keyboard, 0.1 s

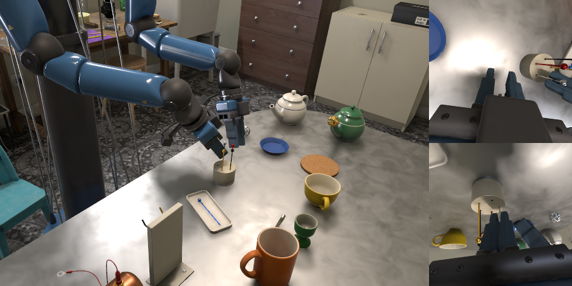R 48 530 808, 51 82 26, -45 0 89, 5. L 97 547 884, 19 90 -40, -63 -20 -75, 22. Camera 614, 3 53 85, 100 -6 0

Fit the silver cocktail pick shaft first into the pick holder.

R> z6
